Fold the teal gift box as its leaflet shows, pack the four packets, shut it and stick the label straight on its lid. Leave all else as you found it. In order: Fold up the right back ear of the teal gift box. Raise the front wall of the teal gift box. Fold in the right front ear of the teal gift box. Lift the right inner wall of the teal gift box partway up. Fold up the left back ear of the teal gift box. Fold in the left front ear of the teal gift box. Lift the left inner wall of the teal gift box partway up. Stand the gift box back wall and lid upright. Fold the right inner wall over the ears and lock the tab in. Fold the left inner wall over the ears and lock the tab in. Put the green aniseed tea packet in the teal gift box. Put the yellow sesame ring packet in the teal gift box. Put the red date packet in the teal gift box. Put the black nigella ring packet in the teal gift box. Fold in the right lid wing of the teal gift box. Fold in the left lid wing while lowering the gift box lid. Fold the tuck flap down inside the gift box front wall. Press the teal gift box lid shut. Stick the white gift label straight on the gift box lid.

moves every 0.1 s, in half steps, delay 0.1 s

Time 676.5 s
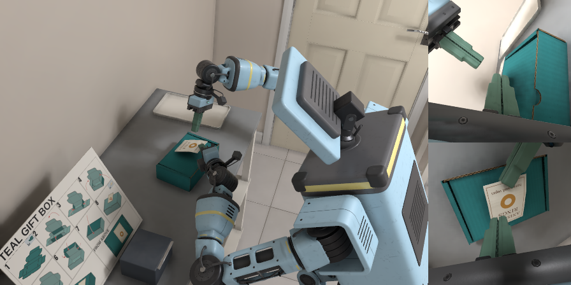C540 R497747561483593467458462418001e581711594 L503752549466515593518598491000e514764424

R498500499
R484518497506500496500
R467538491515500491500
R454548485518500489500 L499508502502502501500
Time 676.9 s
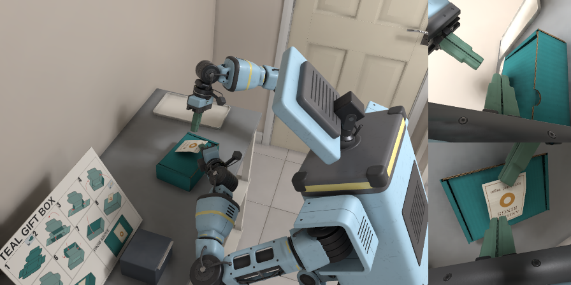C540 R496748560483593468457464417001e579711592 L504752549466515593518598490000e514764424

R451548486518500490500 L502518505501502503500
R468544492513500495500 L504524506501502503500
R487538499508500497500 L503524503501502503500
R497532503 L500524500501500503500
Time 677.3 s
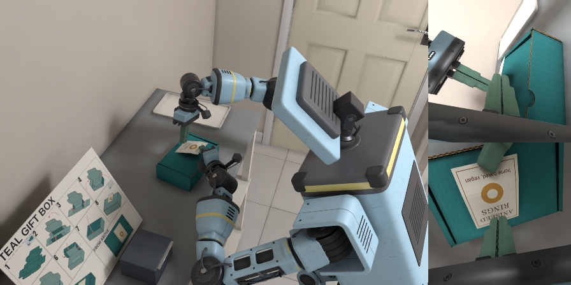C540 R487759557490597480456478413001e569713575 L504755550467514593517598491000e516767424

R500528500 L498524499
R500518500 L498516499
L500506500
hold
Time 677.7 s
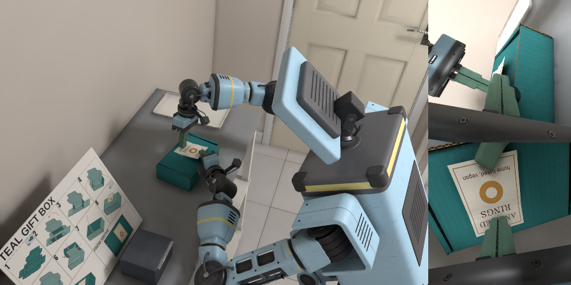C540 R486764557490598481455479413001e568716575 L504760550467513593516598492000e518770423

hold
R500508500500500500500 L500498500e494494499
R500510500 L498494499500500500513
hold
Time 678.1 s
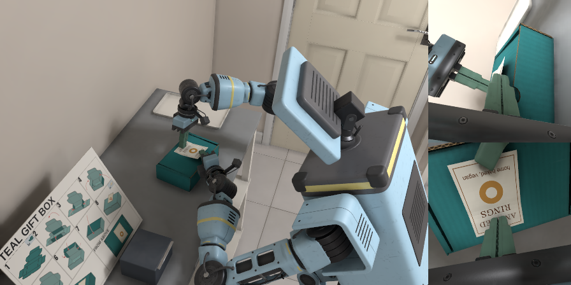C540 R486764557490598482456479413001e568716575 L504760550467513593516598491000e517770423

L500498500
hold
hold
L500502500500500500500
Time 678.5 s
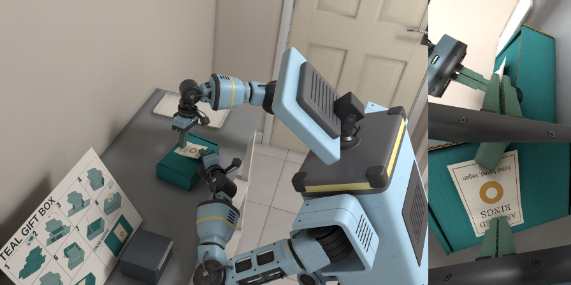C540 R486764557490598482456479413001e568716575 L504759550467513593515598492010e517769424

L502504496
L508502482
L511498466
L506494463498504499500
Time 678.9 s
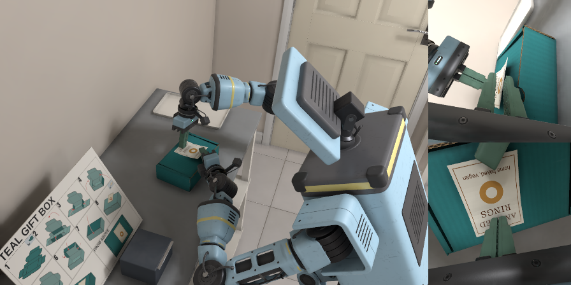C540 R486764557490598482456479413001e568716575 L505758549467513594515599492012e517769422

R500508500 L496490470500510500500
R503498499 L484478473500522500500
R508490497 L476470471500528500500
R515492491 L473468472501526498500
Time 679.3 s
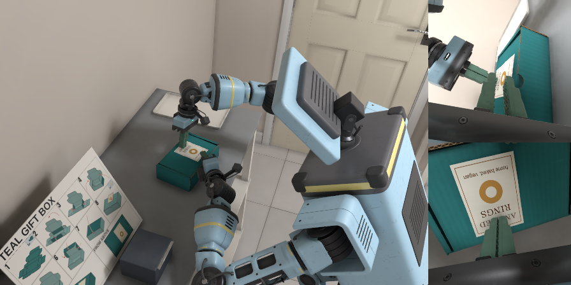C540 R486763557490598482456479413001e568716576 L504756542475513596514599490013e514762413

R523498489 L480472476501524498500
R526504488 L483476479500522500500
R520506489e513496524 L484478482500520500537
R510506493e505494509 L484478482500516500500
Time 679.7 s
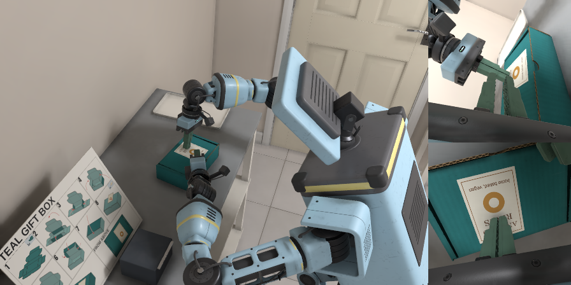C540 R491763555490598482455479413001e572715582 L500749536494513599512599488013e509740405

R503506499 L482480481500516500500
R500508500 L484482482500516500500
R502512501 L486484483498516499500
L483480479498520499500
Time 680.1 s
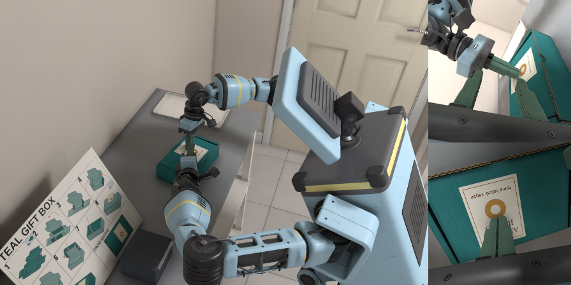C540 R492764554490598481456479413001e573715583 L496745532506512599511599487050e507718405

L480476476500524500500
R503502499 L487484481500518500500
R508492497 L495494491498508499500
R520492489
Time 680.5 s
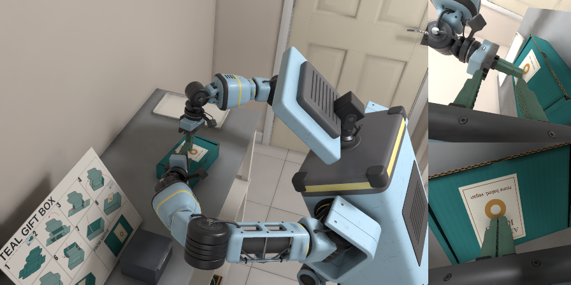C540 R492763554490598482456479413001e573714583 L493740527520512597509599486050e509706407

R534498483
R528510487
R511516494
R501514498
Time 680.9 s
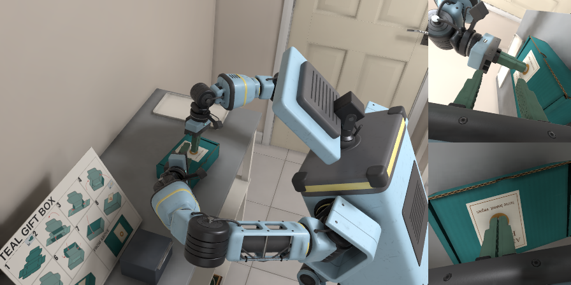C540 R498763552490598482456479413001e576714588 L493740527521513597509598485050e509705407

hold
R502500496
R507490494 L499502502
R521490488500500500497
R534500483
